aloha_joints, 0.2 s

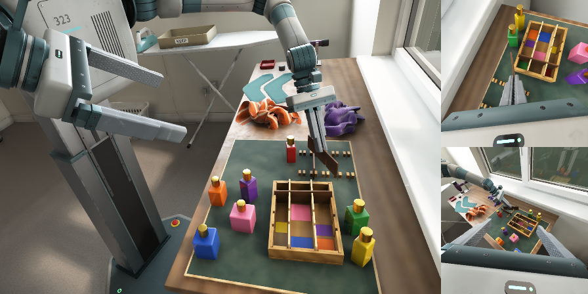R joints 46 57 -22 141 -90 73 28, 475 -160 459, 36 71 -60, 74 -61 -28, 128. L joints 77 54 -104 106 -113 40 15, 630 240 137, 34 -35 -87, -71 -70 0, 3. Torso joints 810. Camera 775 -442 636, -49 67 -56, 85 50 -15
[1.335, 0.948, -1.809, 1.852, -1.969, 0.702, 0.256, 0.02, 0.802, 1.001, -0.376, 2.463, -1.571, 1.272, 0.497, 1.00, 0.810]

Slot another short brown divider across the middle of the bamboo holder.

[1.276, 0.874, -1.730, 1.941, -2.254, 0.872, 0.734, 0.00, 0.801, 1.002, -0.376, 2.463, -1.571, 1.272, 0.496, 1.00, 0.810]
